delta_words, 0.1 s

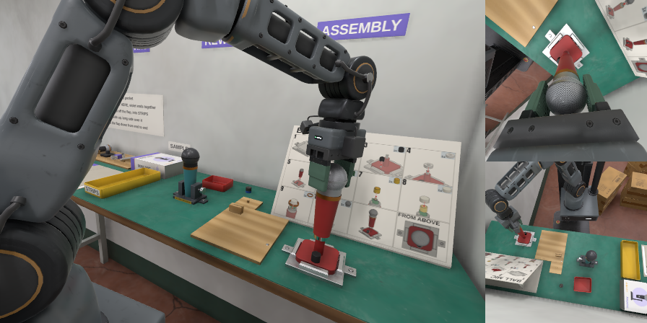R 181 133 415, 1 100 0, 88 -1 48, 54. Base. Camera 319, 2 25 97, 100 -7 0

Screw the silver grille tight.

R near 1 cw 6 close 10 B500500500
